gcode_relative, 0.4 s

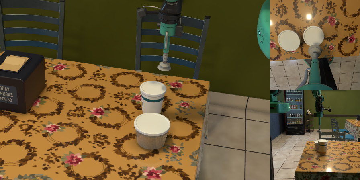R 428 34 207, 1 0 -100, 1 -100 0, 40. Camera 276 1352 949, 16 -83 -53, -98 -21 4

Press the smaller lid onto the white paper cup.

G91 G1 X-5.8 Y-0.5 Z5.4
